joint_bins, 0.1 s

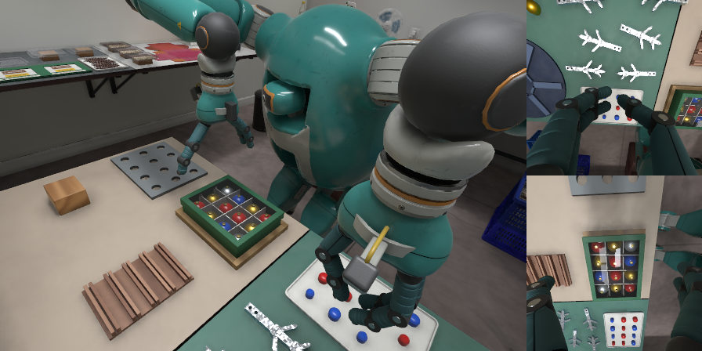R joints 123 33 -83 109 101 -81 -91, 363 53 164, 0 0 -100, -98 -21 0, 126, tips 0 -90 136, 12 89 137, -12 89 137. L joints 122 111 -97 112 -75 87 -53, 403 441 208, 0 0 -100, 21 -98 0, 7, tips 0 13 146, 12 -12 147, -12 -12 146. Torso joints 416. Base. Camera 601 502 478, -52 -63 -58, -81 58 10

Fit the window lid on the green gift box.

done
